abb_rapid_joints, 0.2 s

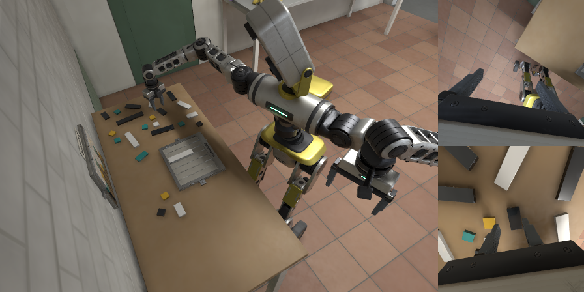R joints 76 105 -94 76 98 -74 57, 221 -674 54, 1 0 -100, -100 -4 -1, 46. L joints 170 67 -132 107 -54 115 -143, 301 349 377, 0 0 -100, 0 -100 0, 110. Torso joints 413. Base. Camera 757 369 975, -44 -48 -75, -69 72 -5
T_ROB_R: MoveAbsJ [76.2,105.4,-94.3,75.8,98.4,-73.6,56.7], vmax, fine, tool0;
T_ROB_R: g_MoveTo 46.0;
T_ROB_L: MoveAbsJ [169.8,66.9,-131.8,106.6,-54.1,115.0,-143.0], vmax, fine, tool0;
T_ROB_L: g_MoveTo 110.0;
Set_torso [413.1];
Set_base [0.0,0.0,0.0];

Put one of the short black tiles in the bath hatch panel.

T_ROB_R: MoveAbsJ [76.0,104.8,-94.4,74.6,98.5,-73.8,56.5], vmax, fine, tool0;
T_ROB_L: MoveAbsJ [169.8,66.8,-131.8,106.6,-54.1,115.0,-143.0], vmax, fine, tool0;
